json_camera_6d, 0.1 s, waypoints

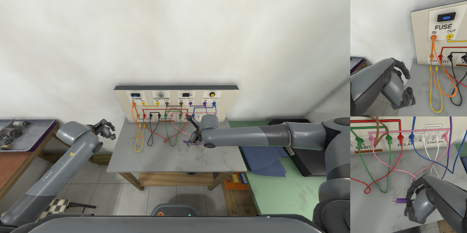R 76 157 662, -55 75 37, 46 -9 88, 0, tips 17 37 107, 24 53 109, 6 44 67, -13 41 60. L -327 92 627, 37 52 77, 56 54 -63, 11, tips 17 -27 108, 26 -66 109, 6 -44 75, -13 -40 66. Base. Head 0 49. Camera 699, 0 -66 -75
{"right": {"position": [0.076, 0.157, 0.662], "rotation": [-0.696, -0.655, 0.295, 0.461, -0.092, 0.883], "gripper": 0.000, "thumb": [0.017, 0.037, 0.107], "index": [0.024, 0.053, 0.109], "middle": [0.006, 0.044, 0.067], "ring": [-0.013, 0.041, 0.060]}, "left": {"position": [-0.327, 0.092, 0.627], "rotation": [0.744, -0.663, 0.089, 0.557, 0.541, -0.630], "gripper": 0.011, "thumb": [0.017, -0.027, 0.108], "index": [0.026, -0.066, 0.109], "middle": [0.006, -0.044, 0.075], "ring": [-0.013, -0.040, 0.066]}, "base": [0.000, 0.000, 0.000], "head": [0.002, 0.850]}

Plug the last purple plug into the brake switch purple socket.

{"right": {"position": [0.080, 0.155, 0.654], "rotation": [-0.597, -0.697, 0.396, 0.515, 0.044, 0.856], "gripper": 0.000, "thumb": [0.018, 0.042, 0.105], "index": [0.024, 0.050, 0.106], "middle": [0.006, 0.044, 0.069], "ring": [-0.013, 0.041, 0.061]}, "left": {"position": [-0.327, 0.093, 0.626], "rotation": [0.738, -0.668, 0.094, 0.567, 0.538, -0.624], "gripper": 0.011, "thumb": [0.017, -0.027, 0.108], "index": [0.025, -0.066, 0.109], "middle": [0.006, -0.044, 0.075], "ring": [-0.014, -0.041, 0.066]}, "base": [0.000, 0.000, 0.000], "head": [0.004, 0.851]}
